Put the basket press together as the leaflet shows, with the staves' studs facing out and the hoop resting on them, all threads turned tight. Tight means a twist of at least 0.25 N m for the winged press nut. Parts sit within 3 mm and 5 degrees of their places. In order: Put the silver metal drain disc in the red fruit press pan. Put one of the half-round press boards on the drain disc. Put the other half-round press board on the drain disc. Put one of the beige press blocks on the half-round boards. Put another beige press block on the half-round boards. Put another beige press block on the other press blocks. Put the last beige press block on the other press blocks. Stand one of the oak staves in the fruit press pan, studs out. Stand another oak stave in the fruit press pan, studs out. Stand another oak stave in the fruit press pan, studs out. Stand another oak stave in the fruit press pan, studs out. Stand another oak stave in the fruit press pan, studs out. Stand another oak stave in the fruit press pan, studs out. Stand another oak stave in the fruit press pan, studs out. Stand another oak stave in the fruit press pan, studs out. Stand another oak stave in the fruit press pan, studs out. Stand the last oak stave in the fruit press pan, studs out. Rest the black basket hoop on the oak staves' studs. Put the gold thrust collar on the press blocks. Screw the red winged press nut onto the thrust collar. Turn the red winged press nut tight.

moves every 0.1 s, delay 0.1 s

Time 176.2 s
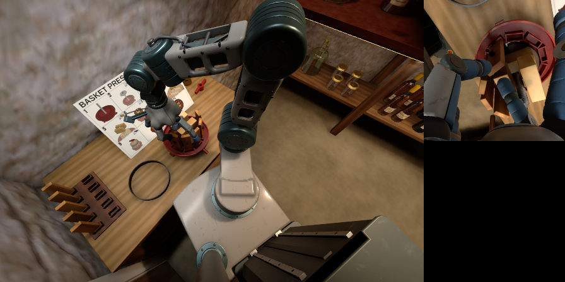C562 R463634330505600498533500595018t500482658i600500655m500519658r403500656e526542319

Ri496500501r506500502
R494497497500494501500i494500502r506500502
R485492493500482501500i494500502r505500501
R474490488500469502500i495500501r505500501
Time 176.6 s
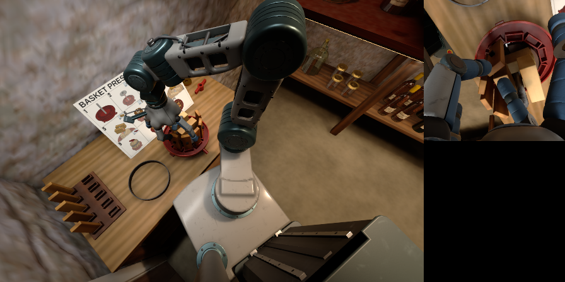C562 R462633330505600499530500595018t500482658i594500656m500519658r410500658e525542319

R465490484499459502500r504500500
R461493482499453502500r505500500
R459497481500450503500r505500500
R459500481500450503500r506500500
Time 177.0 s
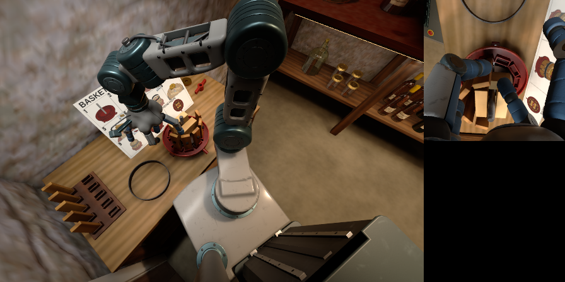C562 R449630324503600500475501597018t500482658i589500657m500519658r416500659e516542320

R460503481500450503500r506500500
R459505481501450502500r506500500
R459505481501450502500r507500500
R459504481501450502500r507500500
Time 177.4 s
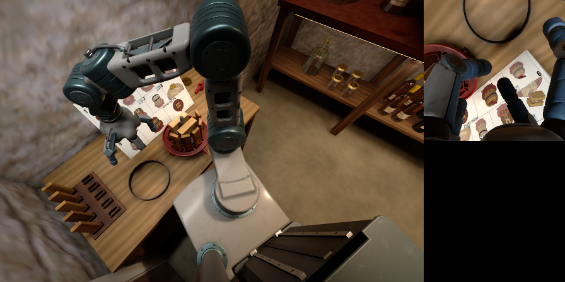C562 R432631315499600501417499555018t500482658i589500657m500519658r423500659e501542318

R459505482501450503500r506500500
R459505481502450503500r506500499
R460505481503450503500r505500499
R460505482503450503500r505500499
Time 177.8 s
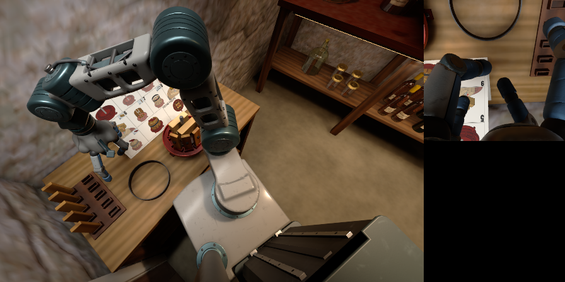C562 R415633307496600501401496486018t500482658i589500657m500519658r431500659e485545315

R460506482504450503500
R459506482504450503500
R459506482504450503500
R459506482504450503500e468517490
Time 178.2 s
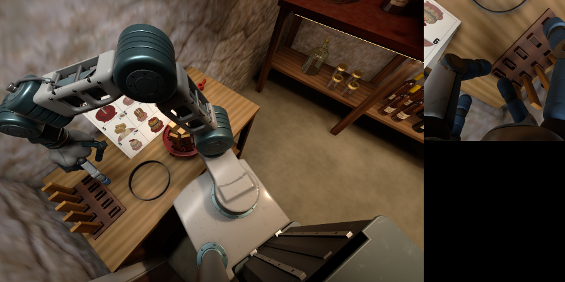C562 R398635300492600501436496423018t500482658i589500657m500519658r435500658e471549310

R458506482504450503500
R457506482503451502500
R456505482502451501500
R456505483501451501500
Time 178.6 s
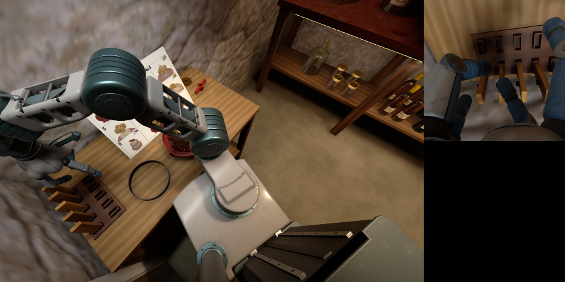C562 R377638291490599498512499401018t500482658i589500657m500519658r435500658e451558304

R457505484500452502500
R462507486499459502500
R471510489499470501500
R483508494499482501500
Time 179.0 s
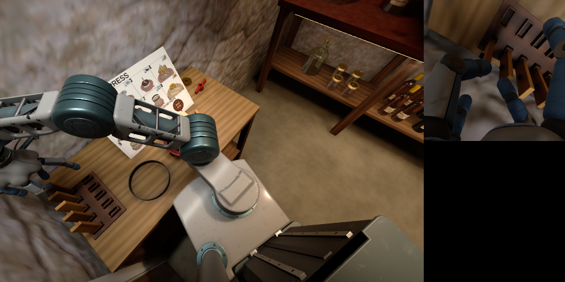C562 R362640284492599493565500424018t500482658i589500657m500519658r435500658e438567301

R493504498
R499500500500498501500
hold
hold
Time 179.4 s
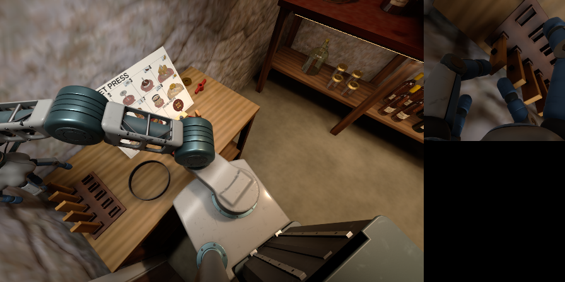C562 R358642283492599491577500436018t500482658i589500657m500519658r435500658e433571300

R500512500500500500500
R500522501500499500500
R500518501500498500500
hold
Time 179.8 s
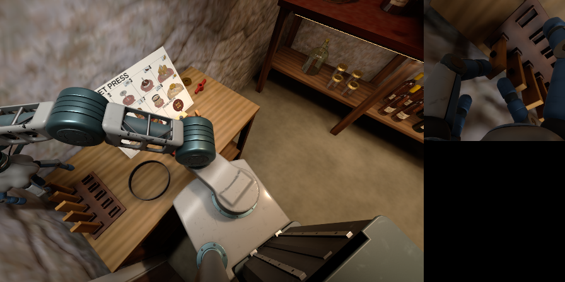C562 R358647283493599491578500437018t500482658i589500657m500519658r435500658e433572300

R501500500
hold
R500500500
Rt500509500m500493500
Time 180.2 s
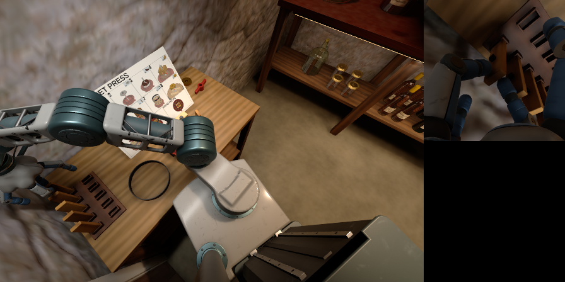C562 R358648283492599491578500438018t500482658i589500657m500519658r435500658e433573301

hold
Rm500493500
Rt500505499m500492499
Rt500507497
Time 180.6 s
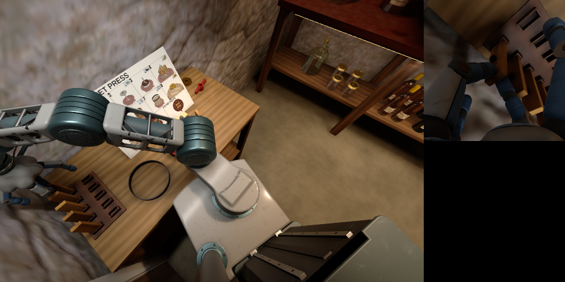C562 R358648283492599491578500438008t500488659i589500657m500515659r435500658e433573301

Rt500509496m500490497
Rt500511494m500487494
Rt500512493m500484492
Rt500513492
hold
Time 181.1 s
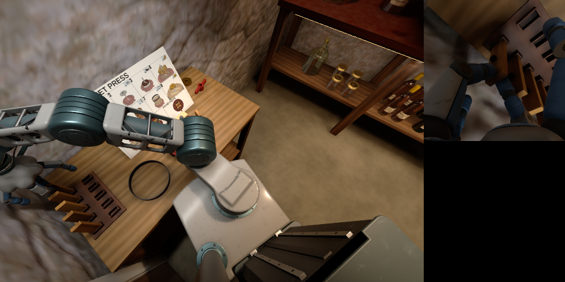C562 R358648283492599491578500438006t500490658i589500657m500515661r435500658e433573301

hold
R500487500
R501475501
R506473505500502501500
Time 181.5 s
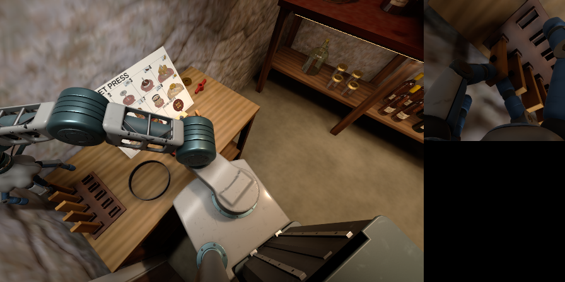C562 R358645283492599490578500438006t500490657i589500657m500516661r435500658e433572301

R514480512500504500500
R528487522500508499500
R540493530500511499500
R548496537500512500500
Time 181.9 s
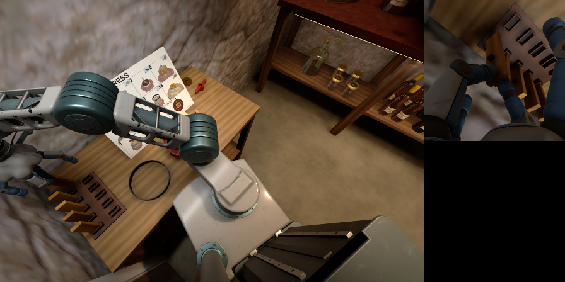C562 R366638289492599491573500431006t500491657i589500657m500516661r435500658e440566304

R550497539500513500500
R551498539500514499500
R551497539501514499500
R551496540501513499500
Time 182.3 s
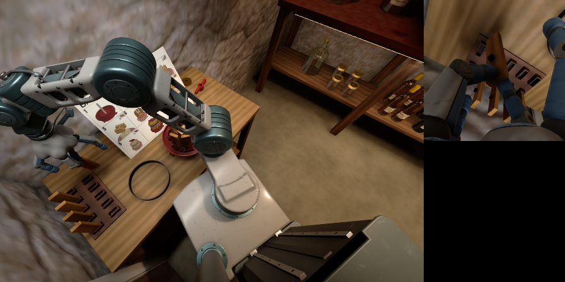C562 R386637306490599493558500418006t500491657i589500657m500516661r435500658e460555314

R551495540500513498500
R550494540499513498500
R549493540500513498500
R549493541500512499500
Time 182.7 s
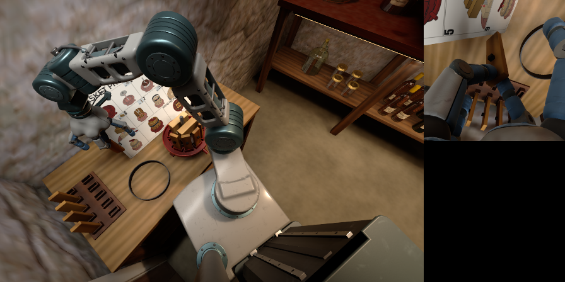C562 R408634323490599495541500409006t500491657i589500657m500516661r435500658e481548321

R548493541500511499500
R548494543500511499500
R547495543501511498500
R548495542501510499500
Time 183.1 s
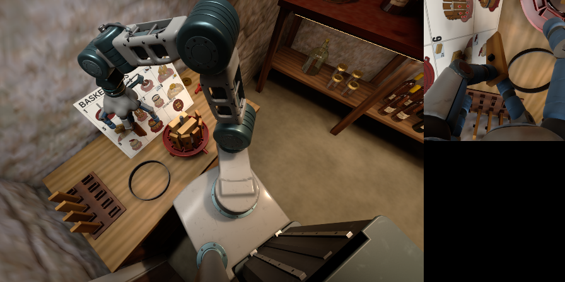C562 R428632341490599497525500403006t500491657i589500657m500516661r435500658e499544325

R548495542501510499500
R550496542501512499500e534500503
R550498539501513500500
R552499533501515500500
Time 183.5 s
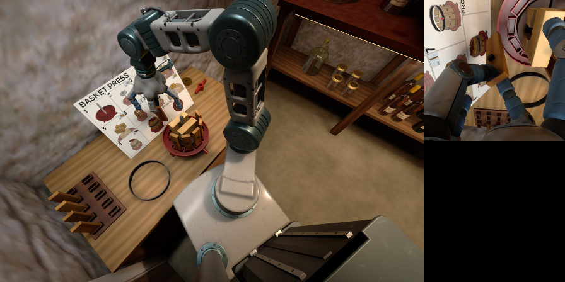C562 R448630359490600500509501400006t500491657i589500657m500516661r435500658e514543326

R552499526500518500500
R548501513500521501500
R543504500500522501500
R532508489500520501500
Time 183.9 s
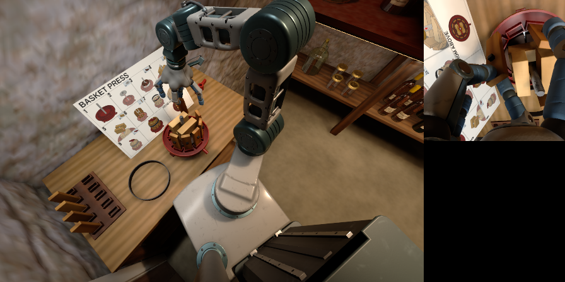C562 R469631367489599503482501402006t500491657i589500657m500516661r435500658e527542323

R520510486499516500500
R510507491499509500500
R503503497
hold
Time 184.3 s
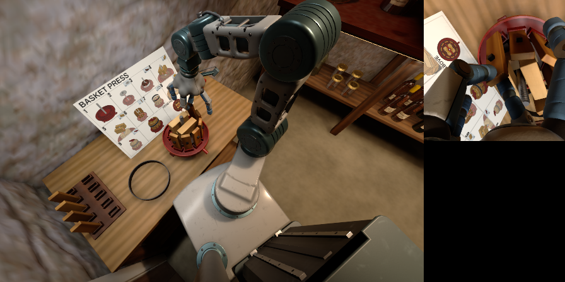C562 R477634363489599504463500407006t500491657i589500657m500516661r435500658e535542317

hold
hold
R500500501496500502500
R500501502491500504500
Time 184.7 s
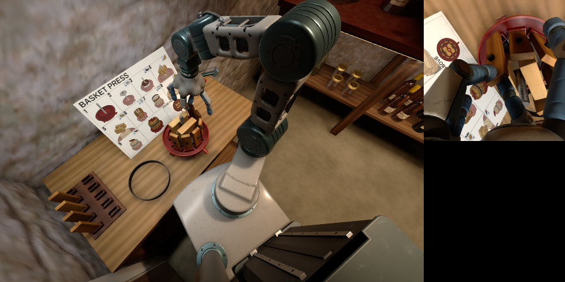C562 R477634363489599504464499407006t500491657i589500657m500516661r435500658e535542318

R501501504489500504500
R501501504490501504500
R501500502493501503500
hold
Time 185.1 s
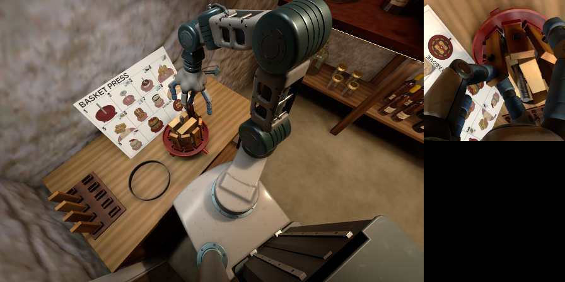C562 R477634364483598490463484408006t500491657i589500657m500516661r435500658e533542322

hold
hold
R499501500
R499503500
